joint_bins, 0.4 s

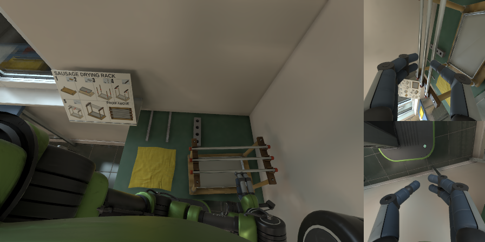R joints 0 -30 78 0 -84 0, 104 -221 750, 7 0 -100, 100 0 7, 16, tips 0 -18 145, 12 16 146, -12 16 146. L joints -88 12 98 -27 -113 91, 266 -191 1145, 88 21 -43, -41 -10 -90, 24, tips 0 21 145, 12 -20 146, -12 -20 147. Torso joints 836. Base. Camera 95 12 1825, 50 10 -86, 20 -98 0

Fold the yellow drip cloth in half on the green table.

128 128 128 128 128 128 32 128 128 128 128 128 128 128 128 128 128 129 129 128 126 127 48 128 128 128 128 128 128 128 128 128 128 128 128 128
